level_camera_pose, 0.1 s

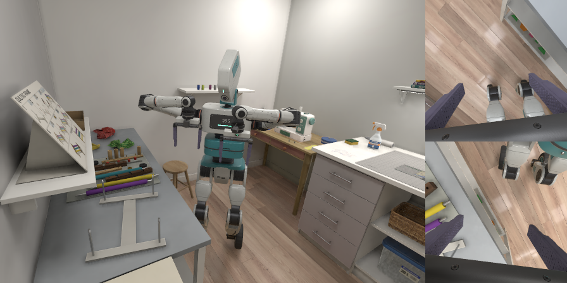R -118 473 1170, 0 100 0, 99 0 -11, 128. L 143 480 1012, 0 100 0, -99 0 11, 128. Base. Camera 709, 2 35 94, 100 -7 0
R471618543500600500599500489128 L536620503500600500401500511128 B500500500

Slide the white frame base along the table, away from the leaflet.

R471618542500600500599500488128 B539500500
